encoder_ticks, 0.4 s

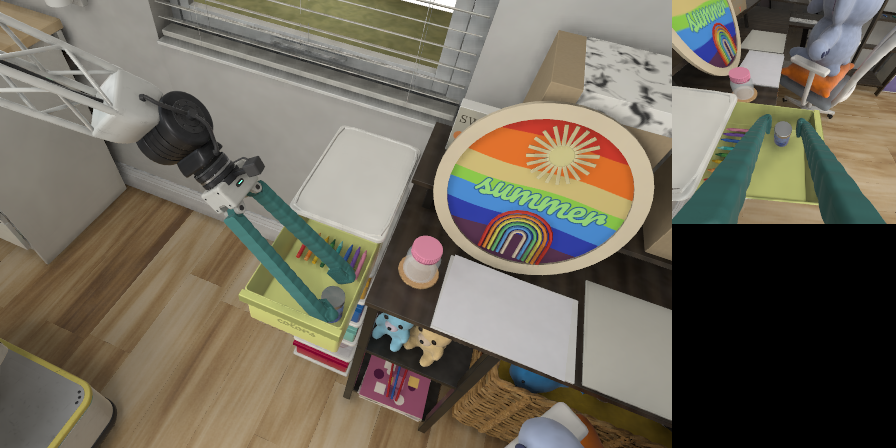R joints -45 25 106 -67 33 -82, 889 531 49, 70 -1 -71, -1 -100 1, 66. Torso joints 145. Camera 1003 143 774, -19 59 -78, 92 38 7
1539,2330,3251,1291,2426,1115,66,145

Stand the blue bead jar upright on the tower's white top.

1539,2331,3251,1290,2427,1115,35,145
